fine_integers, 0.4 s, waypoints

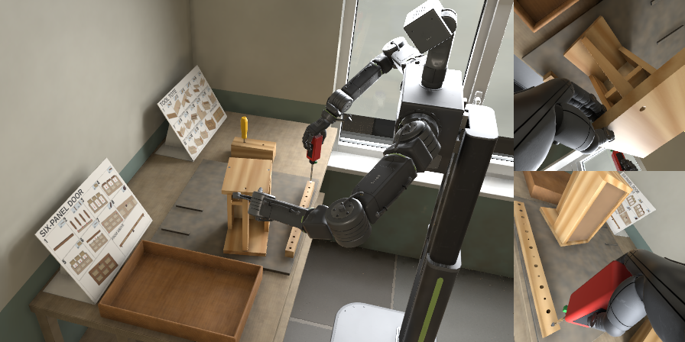R 404 -235 1041, 1 8 -100, 78 62 5, 36, tips 4 16 103, 15 62 105, 3 66 105, -13 58 102, -24 60 92. L 507 183 1104, 20 -98 0, 0 0 100, 9, tips 14 -27 104, 20 -48 106, 6 -49 105, -9 -36 47, -18 -35 42. Base. Camera 175 1445 2134, 21 -78 -58, -96 -28 2
40429,-23478,104111,-13521,-28005,-1159,3562,363,1566,10284,1500,6196,10493,345,6580,10542,-1284,5793,10196,-2366,5972,9193,50727,18330,110420,15681,1560,1628,900,1355,-2699,10401,2036,-4849,10599,578,-4870,10498,-868,-3609,4676,-1834,-3515,4237,0,0,0

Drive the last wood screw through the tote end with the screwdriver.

40422,-23406,103283,-13524,-28011,-1199,2102,1285,6142,8022,1714,3303,9405,418,4765,9987,-977,5256,10086,-2358,5960,9192,50688,18309,110492,15662,1555,1626,0,2137,-7232,7092,1231,-1584,8412,296,-2465,8892,-880,-3634,4668,-1783,-3467,4278,0,6,-2
